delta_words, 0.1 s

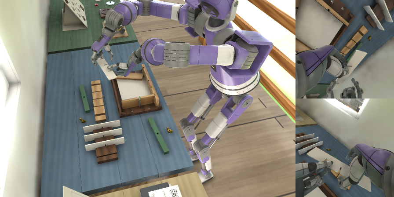R -230 750 1062, 8 99 -13, -85 0 -52, 41, tips 15 9 117, 15 85 118, 6 44 74, -10 40 66. L -193 767 1026, -100 3 7, -3 -100 -2, 0, tips 15 -38 124, 24 -52 125, 6 -52 125, -11 -39 60. Base. Camera 946, 0 69 73, 100 0 0

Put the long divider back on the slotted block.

R left 4 up 26 away 10 tipaway 0t499501500i501499500m500500500r500499499 L right 0t502485495i499507498m500508496r500500500 B500500500
